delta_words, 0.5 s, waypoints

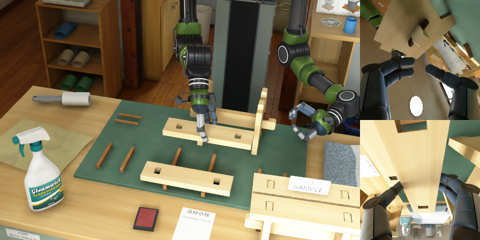R 104 912 1231, 24 96 -11, 26 4 96, 66, tips 0 -41 145, 12 42 146, -12 42 147. L 384 934 1321, -97 -14 -18, 6 61 -79, 19, tips 0 19 129, 12 -18 130, -12 -18 130. Base. Camera 1058, 1 58 82, 100 -2 0

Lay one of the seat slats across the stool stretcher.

R right 52 up 90 away 42 tipnear 1 ccw 1 close 15t500531492i500473495m500474495 L right 0 tipaway 0 close 1t500500500i500500500m500500500 B500500500
